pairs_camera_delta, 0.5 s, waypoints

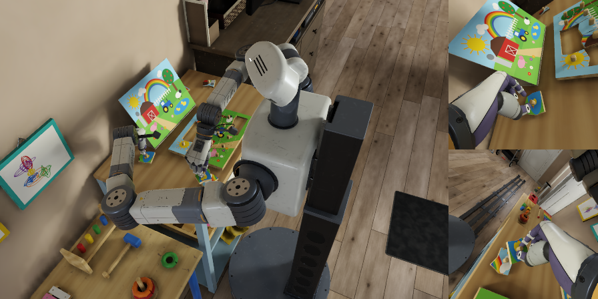R -79 85 1321, 3 70 71, -44 65 -62, 0, tips 15 36 124, 16 58 126, 7 44 68, -9 40 60, -20 40 54. L -323 -1 1444, 4 64 77, 8 76 -64, 9, tips 15 -30 124, 15 -64 126, 7 -43 74, -10 -40 66, -22 -39 59. Base. Camera 1108, -5 -67 -74

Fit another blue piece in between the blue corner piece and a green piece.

R: position x=+50 y=-111 z=+94 rotation rx=+0.7 ry=+10.2 rz=+10.8 thumb thumb_x=+1 thumb_y=+11 thumb_z=-4 index index_x=+1 index_y=-11 index_z=-4 middle middle_x=+0 middle_y=+0 middle_z=-4 ring ring_x=-1 ring_y=+0 ring_z=-3 little little_x=+0 little_y=+1 little_z=-2 | L: position x=+0 y=+0 z=+0 grip=+1 thumb thumb_x=+0 thumb_y=-1 thumb_z=+1 index index_x=+0 index_y=+0 index_z=+0 middle middle_x=+0 middle_y=+0 middle_z=-1 ring ring_x=+0 ring_y=+0 ring_z=+0 little little_x=+0 little_y=+0 little_z=-1 | base forward=+0 left=+0 turn_left=+0.0
